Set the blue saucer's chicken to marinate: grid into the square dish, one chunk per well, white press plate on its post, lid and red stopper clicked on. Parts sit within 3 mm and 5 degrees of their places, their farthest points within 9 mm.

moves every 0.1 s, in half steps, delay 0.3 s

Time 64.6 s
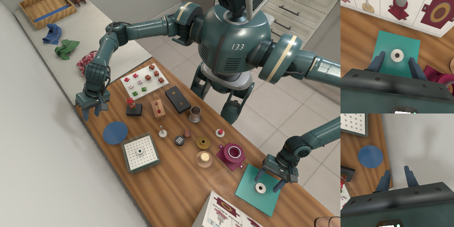C560 R408653333457586474444451433038e433622421 L582700271467581452416499555065e659617325

L494526494
hold
hold
L500500500
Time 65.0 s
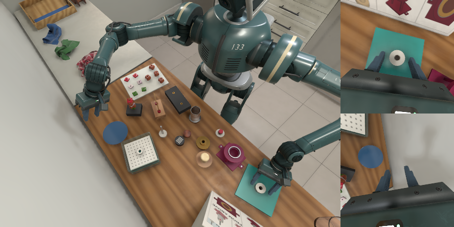C560 R408653333457586474444451433038e433622421 L580708269468582452416500555065e660632324

hold
L500500500500500500460
L500500500500500500460
L500500500500500500460
L500500500500500500460
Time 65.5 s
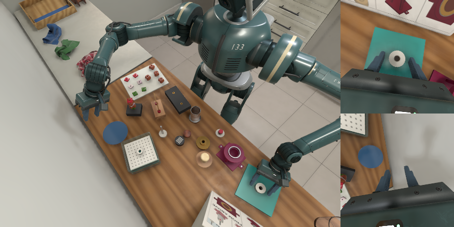C560 R408653333457586474444451433038e433622421 L580709269468582452416500555065e660633324

L500500500500500500460
L500500500500500500490
L500498500500500500490
L500482500500500500490
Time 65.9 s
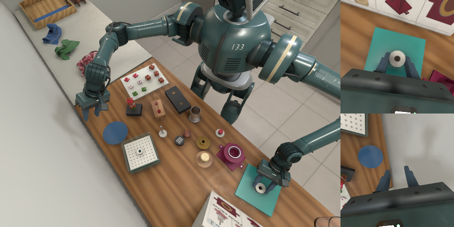C560 R408653333457586474444451433038e433622421 L580709269468582452416500555041e660633324

L497460501
L491432507500504500500
L483412513500510500500
L465404523500512500500e500434504
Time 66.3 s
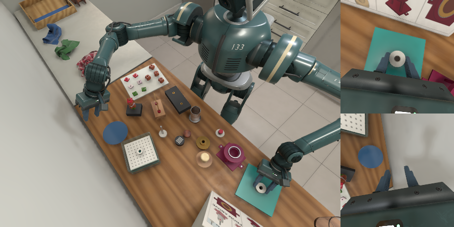C560 R408653333457586474444451433038e433622421 L580706269468582452416500555040e660632324

L451410531502514501500
L446430536502512501500
L448448532499510502500
L454460531500508500500e490646489
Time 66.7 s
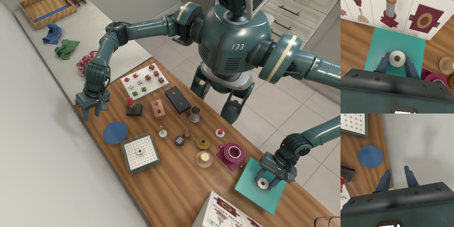C560 R408653333457586474444451433038e433622421 L575688272465582454420500560040e659619325

R500500500 L445460534500508500500e459672478
L427458545500510500500e426646460
L414460551500512500500
L406462556500514500500
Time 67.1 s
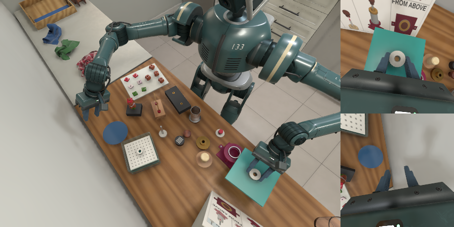C560 R408653333457586474444451433038e433622421 L565677279462582457424499565040e659633324

L405468555500514500500
L402472556500514500500
L400478555500514500500
L399484552500514500500e384502468
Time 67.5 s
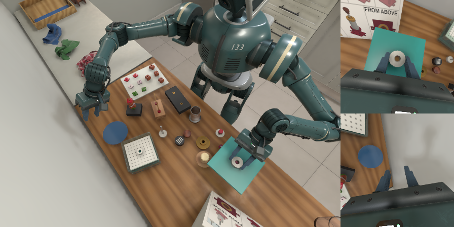C560 R408653333457586474444451433038e433622421 L547669290458582460431500572040e640658314

L396490550500512500500e396486471
L395494547501512503500e404472478
L396500545501514503500e407478489
L394504542502514501500
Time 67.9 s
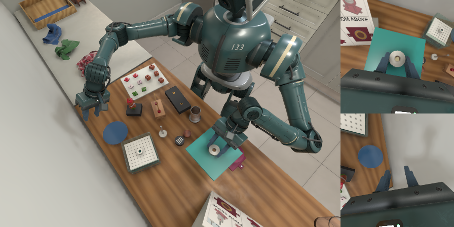C560 R408653333457586474444451433038e433622421 L526665301455582464438500579040e614663305

L394510537500514500500
L393514532499514502500
L392522522501512503500
L392528513502512501500
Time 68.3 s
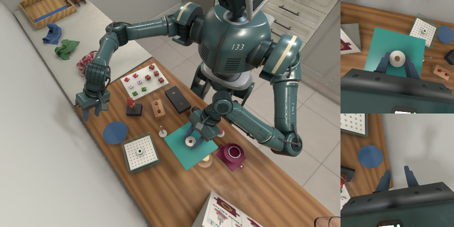C560 R408653333457586474444451433038e433622421 L504665310452582469446500584040e593658302

L396538499500514500500
L402548481499514502500
L416556462501514503500
L433558444501512503500
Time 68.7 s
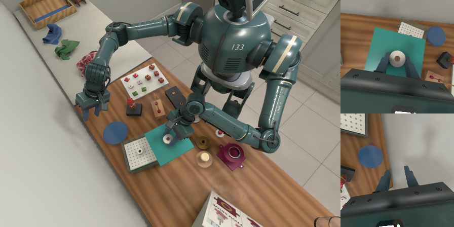C560 R408653333457586474444451433038e433622421 L481670314450582474454500589040e575658306

L457550444501510503500
L475538455501506503500
L490522471502504501500
L497510486
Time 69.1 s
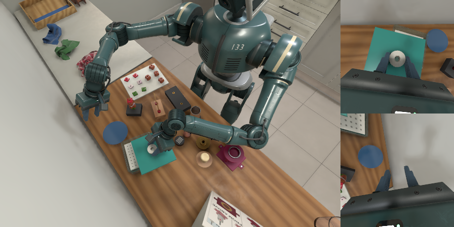C560 R408653333457586474444451433038e433622421 L465681306447582478462500593040e566658310

hold
hold
hold
hold
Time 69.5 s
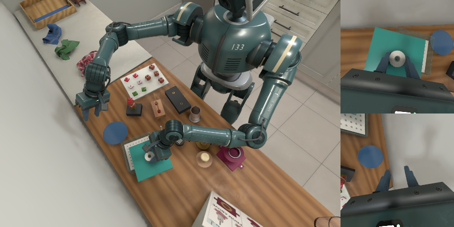C560 R408653333457586474444451433038e433622421 L462685301446582480465499594040e565659311

L489502507
L474504517497500501500
L459504529
L452506534
L452508534
L457510530
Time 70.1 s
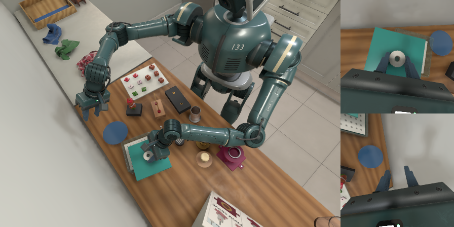C560 R408653333457586474444451433038e433622421 L460685303446582480465500594040e563658312

L472514520
L485516510
L495520504
L499518502
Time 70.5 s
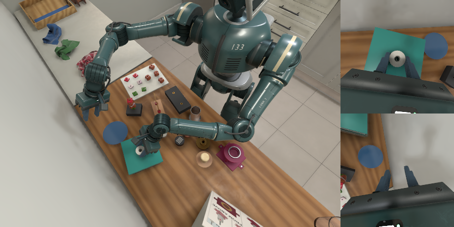C560 R408653333457586474444451433038e433622421 L450687309446582479465500594040e554657318

L501512498
hold
hold
L501518498
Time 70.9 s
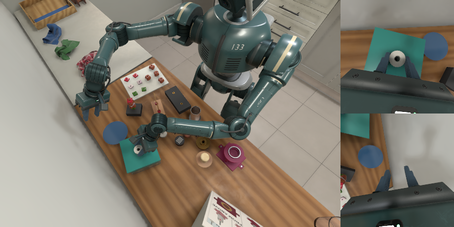C560 R408653333457586474444451433038e433622421 L448690311446581479465500594040e552658320

L501532498
L501546498
L501560498
L502570497
L505578496
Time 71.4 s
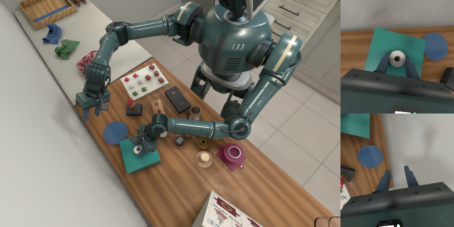C560 R408652334457586474444451433038e433622421 L448690311445581479465500594040e553658320

L507580497
L496506495501500498500
hold
hold
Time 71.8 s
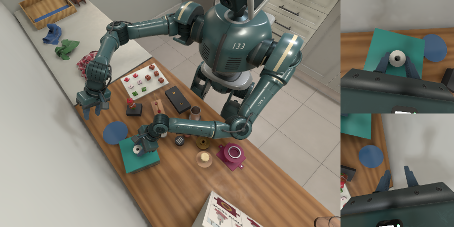C560 R409652334457586473444451433038e433622421 L447691311441578478465500594041e554660320

hold
L502506501
hold
L500506500501500498516
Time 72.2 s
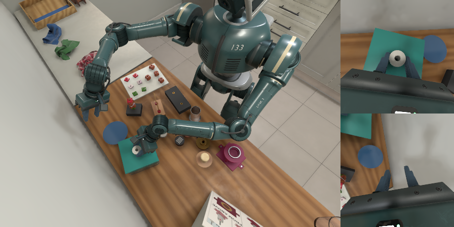C560 R407653333457586474444452433038e432623421 L446691310441578478465500594041e553660319

hold
L500504500
hold
hold
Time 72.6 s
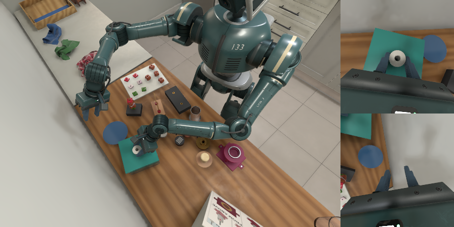C560 R408653333457586474444451433038e433622421 L446691311441578479465500594041e553660320

R513496510499500497507 L502486497
R530488520500498496500 L503464495
R558480528501498491500 L516440484499496502500
R584480527501498487500 L534430471497490501500
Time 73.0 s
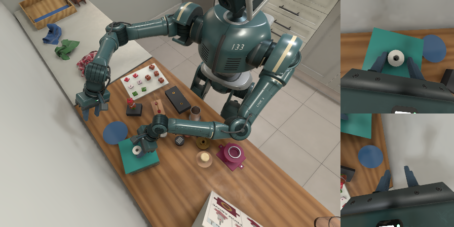C560 R408653333457586474444451433038e433622421 L446691311441578479465499594056e553659320

R602484521500496484500 L552434452500486500500
R609486516500496484500 L563442437501484498500
R610488514500496484500 L571450431501482498500
R612490511499496486500 L573454432500482500500
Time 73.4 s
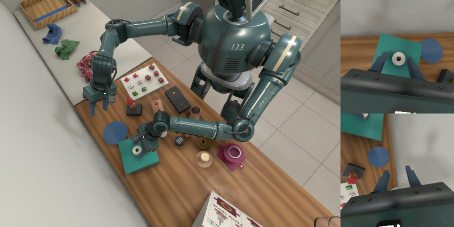C560 R419649338462589473442455433045e432621425 L450681308442578476462500593057e555656316

R613494509502496485500 L573456432500482500500
R614496507502496485500 L574456430500480500500
R613500506500496484500 L574456430500480500500
R612502504500496484500 L574458430500482500500
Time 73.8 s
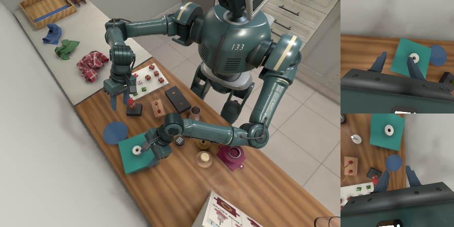C560 R441646341473592471439461431045e432621424 L464670294445578470451500587057e565652308

R614506505500496484500 L575458428500482500500e546486481
R613508502500496484500 L574458430500482500500
R613512502500496484500 L576460431498482499500
R611516501500496484500 L576460431498482499500
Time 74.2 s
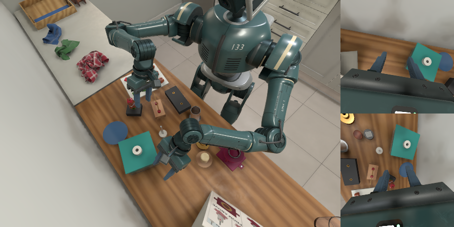C560 R468646343485595471437469429045e435620415 L482659278450578462439500579057e579648301

R611520501500496484500 L573462432500482500500
R610524498500496484500 L568462436500484500500
R609530497500496484500 L552472452500488500500
R606534498500496484500 L533482468500492500500
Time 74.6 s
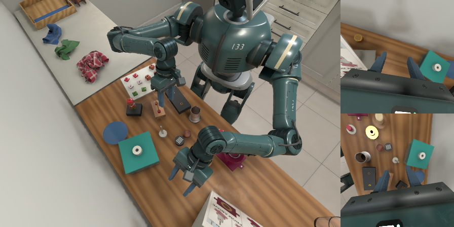C560 R489648344495596471436475428045e438620407 L496652266455578456430500572057e586645299

R603540496499496486500 L516492484
R601548495499496486500
R595556493500496484500 L500500500500498500500
R588562492500496484500
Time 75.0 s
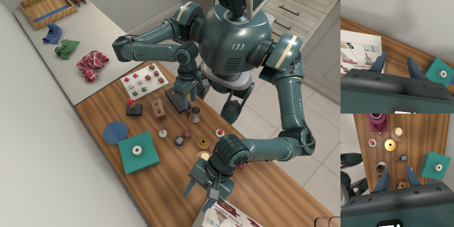C560 R511653344507596471435482426045e445623395 L507646255459578452424500565057e592642298

R581572490500496484500
R572582489499496486500
R559590486499496486500
R548592486498496485500
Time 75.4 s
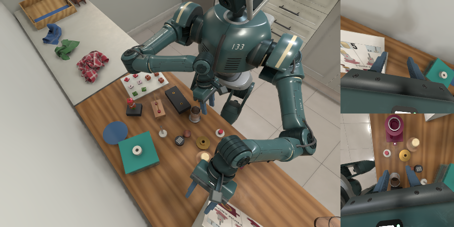C560 R532664343517594472436489424045e454630385 L507645255460578452423500564057e593641297

R533594487499496486500
R523590488499496486500
R513570489500498488500e501542514
R506548494500498493500
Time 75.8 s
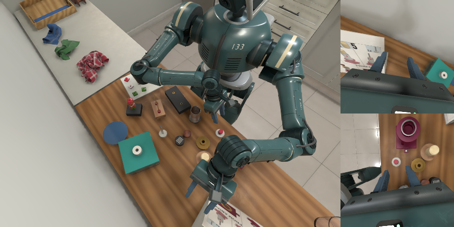C560 R545682340528592472437496422045e460643382 L507645255460578452423500564057e593641297

R502524497
hold
hold
hold
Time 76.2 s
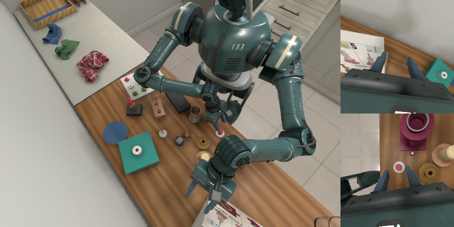C560 R549698339536589473439501421045e460653384 L507645255460578452423500564057e592641297

R503512495
R506526490498502499500
R509540489
R510544492
R507538492
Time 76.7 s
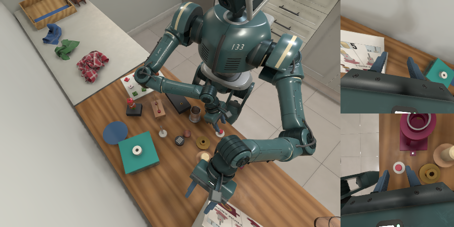C560 R549699338536589473439500421045e461654385 L507645255460578452423500564057e592641297

R505526496
R502512497
hold
R500500500
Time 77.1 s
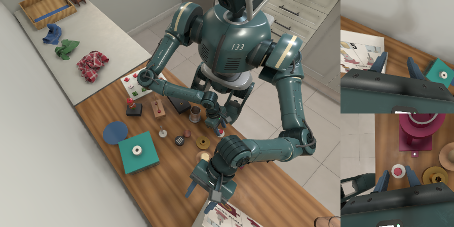C560 R551708336536589472438500421045e463658385 L507645255460578452423500564057e592641297

hold
R500500500500500500460
R500500500500500500460
R500500500500500500460
hold
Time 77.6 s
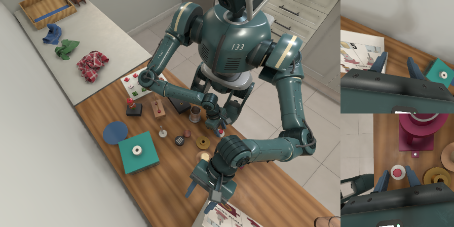C560 R551709336536589472438500421045e463659385 L507645255460578452423500564057e592641297

hold
hold
R500498500
R500482500
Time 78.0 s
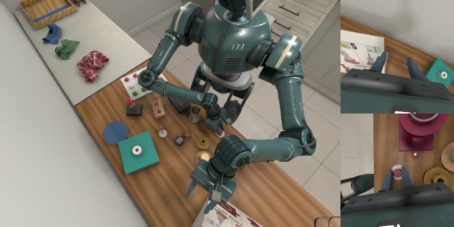C560 R551709336536589472438500421022e463659385 L507645255460578452423500564057e592641297

R496460500500502500500
R476438493500512500500
R450428486500522500500
R423434480500528500500
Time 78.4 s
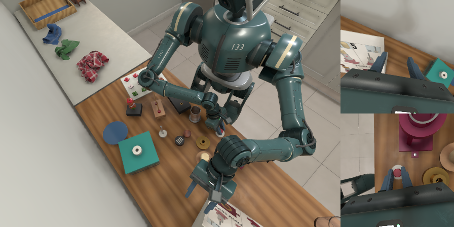C560 R551707336536589472438500422021e463658385 L507645255460578452423500564057e592641297

R406446474500532500500
R395456470500532500500
R389464471500532500500
R389470471500532500500
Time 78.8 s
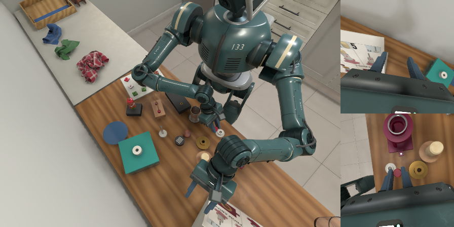C560 R539693332531589466426500432021e458652386 L507645255460578452423500564057e592641297

R387476470500532500500
R387480470500530500500
R388482473500530500500
R386484472502532501500
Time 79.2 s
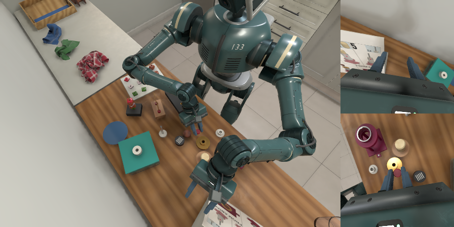C560 R516686326523589460413501451021e448647395 L507645255460578452423500564057e592641297

R386486472502532501500
R385488471499532502500
R386492472499530502500
R386494472500530500500e490482513
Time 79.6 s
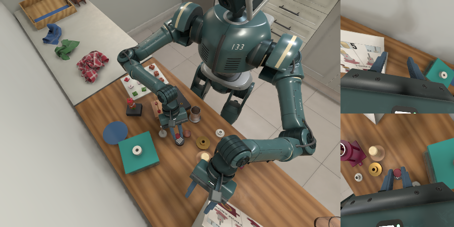C560 R490683319512589457403501475021e441643405 L507645255460578452423500564057e592641297

R386496472500532500500e493484508
R388500473500532500500
R396506475499528502500
R422510482499522502500
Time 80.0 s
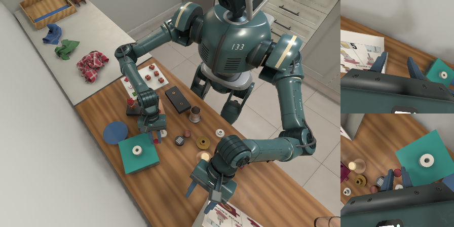C560 R469682314503590456400501494021e439641407 L507645255460578452423500564057e592641297

R452512487499514502500
R478510494500508500500
hold
hold
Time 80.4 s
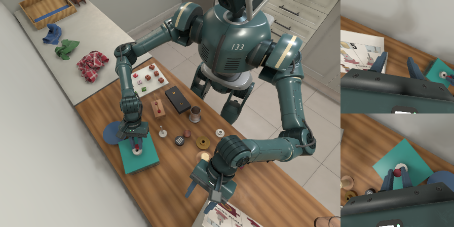C560 R450683309495590456401500512021e438640408 L507645255460578452423500564057e592641297

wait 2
R500510500
R501518498499498502500
R501522498
R503520499
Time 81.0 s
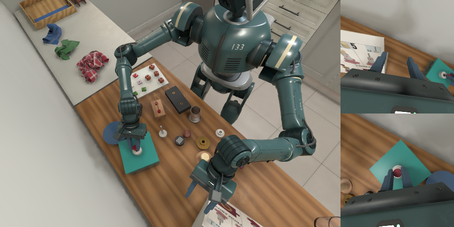C560 R448684309494590456401500515021e439641407 L507645255460578452423500564057e592641297

R502518501
R500516500
hold
hold
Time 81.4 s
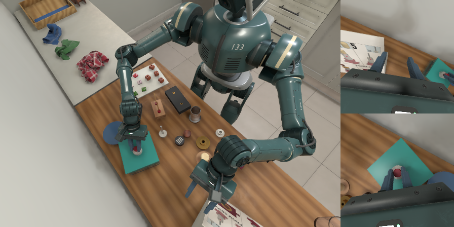C560 R448688309493589456401500514021e439642407 L507645255460578452423500564057e592641297

hold
R500520500
R500534500
R499544502
R499554502
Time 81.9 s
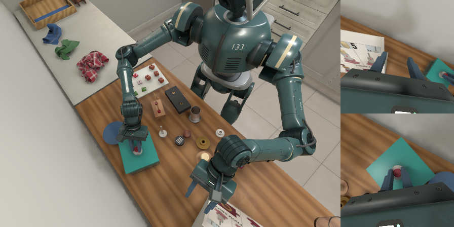C560 R448689309493589455401499514021e439643408 L507645255460578452423500564057e592641297

R500556504
R500552504
R499534506
R499516506
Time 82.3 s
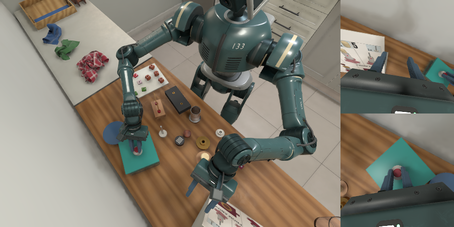C560 R448689308493588452401499514021e439644408 L508645255459577452423500564057e592641297

R500510504
hold
hold
hold
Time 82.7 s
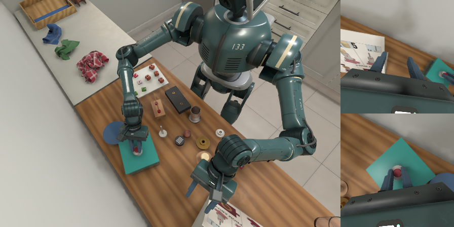C560 R448690308493588453401499514021e439644408 L508646255460578452423500564057e593642297

R499504502505502499516
R499500502
R500498500
hold
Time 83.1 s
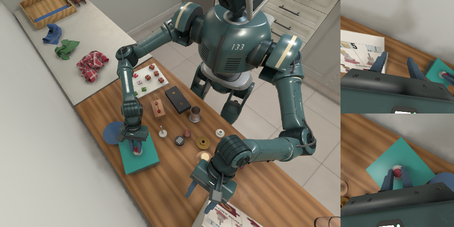C560 R448690308493588454401499514021e439644408 L508645255460578452423500564057e592641297

hold
hold
hold
hold
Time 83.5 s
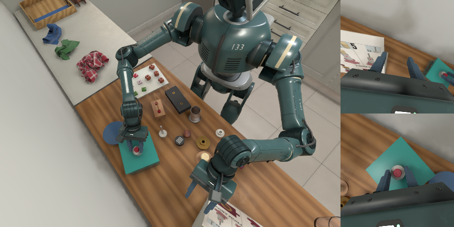C560 R448689308493590456401500514037e439643407 L507645255460578452423500564057e592641297

R500482500
R501462503
R507440516
R516428533
R522428548
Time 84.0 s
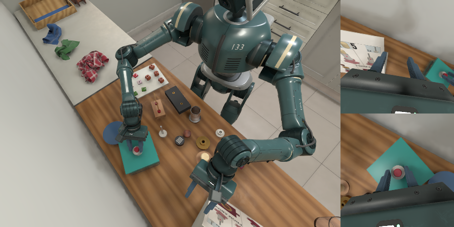C560 R448687308493590456401500514037e439643407 L507645255460578452423500564057e592641297

R525438557
R522458548
R516472533
R509488517
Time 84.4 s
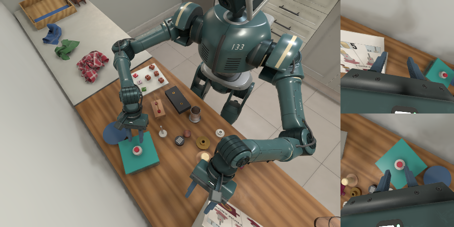C560 R452673316493589456401500514037e436637411 L507645255460578452423500564057e592641297

R503496507
hold
hold
hold
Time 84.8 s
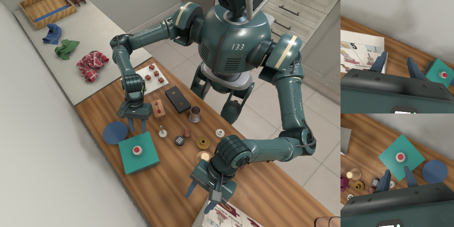C560 R454667322493589456401500514037e434634416 L507645255460578452423500564057e592641297

hold
hold
hold
hold
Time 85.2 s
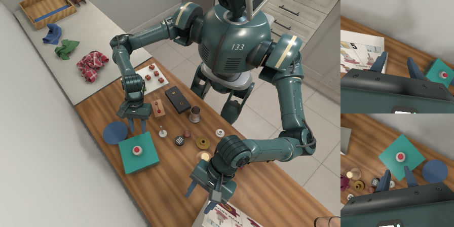C560 R454667322493590456401500514037e434634416 L507645255460578452423500564057e592641297

hold
hold
hold
hold
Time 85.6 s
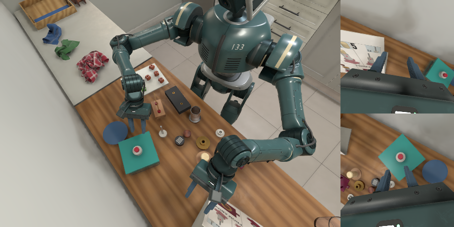C560 R454667322493590456401500514037e434634416 L507645255460578452423500564057e592641297

done
